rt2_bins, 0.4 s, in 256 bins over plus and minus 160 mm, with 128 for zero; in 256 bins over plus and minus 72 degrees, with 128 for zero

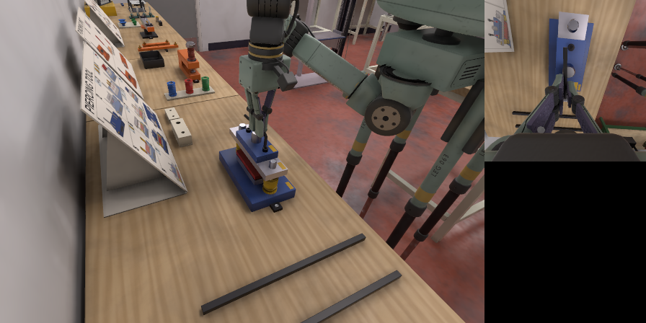R 623 -22 175, 0 0 -100, -100 -9 0, 5. Base. Camera 870 406 477, -33 -69 -64, -91 41 3

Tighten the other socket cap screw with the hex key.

0 128 128 122 128 128 128 254 128 128 128
